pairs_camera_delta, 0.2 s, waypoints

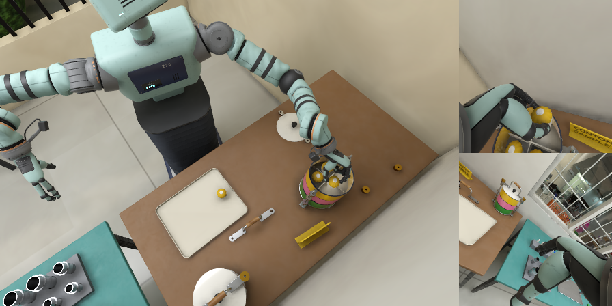R -511 82 752, 6 43 90, 36 83 -42, 81, tips 13 -10 103, 18 89 104, 3 90 105. L 329 84 809, -2 82 57, -99 -8 9, 19, tips 12 -17 104, 13 -60 105, 5 -37 56. Base. Camera 1020, -6 -42 -90

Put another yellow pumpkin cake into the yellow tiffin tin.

R: position x=+0 y=+0 z=+0 rotation rx=+0.1 ry=+0.0 rz=+0.0 | L: position x=+16 y=+16 z=+40 rotation rx=-0.5 ry=-0.8 rz=-2.4 grip=-14 thumb thumb_x=+0 thumb_y=-4 thumb_z=+0 index index_x=+0 index_y=+4 index_z=+0 middle middle_x=+0 middle_y=+0 middle_z=+0 | base forward=+0 left=+0 turn_left=+0.0
